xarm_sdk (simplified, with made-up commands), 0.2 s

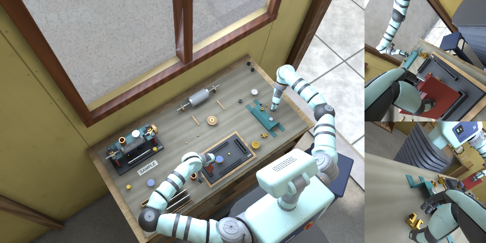R 491 -416 48, 0 0 -100, -53 85 0, 43, tips 13 12 105, 20 67 106, 5 67 105. L 409 90 127, 9 1 -100, -1 100 0, 6, tips 13 -29 104, 20 -47 105, 5 -47 105. Base. Camera 45 435 1609, 37 -22 -90, -55 -83 -3
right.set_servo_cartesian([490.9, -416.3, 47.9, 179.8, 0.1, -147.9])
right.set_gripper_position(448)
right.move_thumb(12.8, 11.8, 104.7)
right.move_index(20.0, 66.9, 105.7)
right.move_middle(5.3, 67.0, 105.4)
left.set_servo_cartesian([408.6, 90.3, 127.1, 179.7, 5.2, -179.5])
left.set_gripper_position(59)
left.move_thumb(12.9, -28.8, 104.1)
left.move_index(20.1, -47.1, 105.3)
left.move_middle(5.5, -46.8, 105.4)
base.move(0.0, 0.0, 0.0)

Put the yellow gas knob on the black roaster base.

right.set_servo_cartesian([490.3, -416.0, 45.0, 179.8, 0.1, -147.9])
right.set_gripper_position(349)
right.move_thumb(12.8, 16.5, 104.7)
right.move_index(20.0, 62.3, 105.7)
right.move_middle(5.3, 62.3, 105.4)
left.set_servo_cartesian([407.1, 88.6, 123.8, 180.8, 6.6, -180.4])
left.set_gripper_position(0)
left.move_thumb(13.7, -39.4, 100.6)
left.move_index(19.2, -42.3, 103.8)
left.move_middle(4.6, -41.5, 103.4)
base.move(-0.1, -0.2, 0.0)
